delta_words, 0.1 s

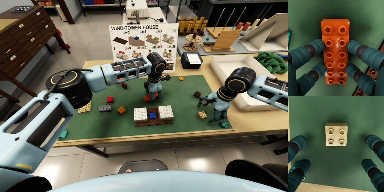R 318 478 249, 0 100 0, -27 0 96, 74, tips 19 -45 131, 19 45 131, -19 45 131, -19 -45 131. L 48 492 358, 0 100 0, 36 0 -93, 24, tips 18 20 130, 19 -21 131, -19 -20 131, -19 20 130. Base. Head -4 54. Camera 532, 0 81 59, 100 0 0

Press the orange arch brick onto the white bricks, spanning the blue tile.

R right 0t500500500i500500500m500500501r500501501 L up 28 near 16 cw 3 close 15t500470483i500545468m500546467r500456469 B500500500
